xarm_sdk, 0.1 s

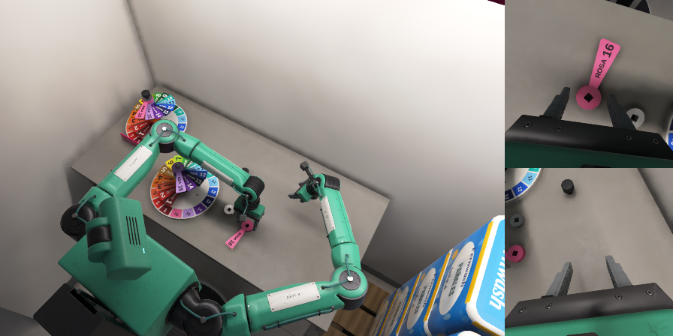R 681 -187 107, 6 54 -84, 99 -11 1, 58. L 468 -92 46, -25 -4 -97, -12 99 -1, 64. Base. Camera 14 -452 1371, 43 31 -84, 58 -81 -1
right.set_servo_cartesian([681.0, -187.2, 107.2, 179.5, -33.2, 84.2])
right.set_gripper_position(449)
left.set_servo_cartesian([468.2, -92.3, 46.2, -179.5, -14.9, -173.0])
left.set_gripper_position(498)
base.move(0.0, 0.0, 0.0)

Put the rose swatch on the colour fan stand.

left.set_servo_cartesian([469.5, -91.5, 43.4, -179.5, -14.9, -173.0])
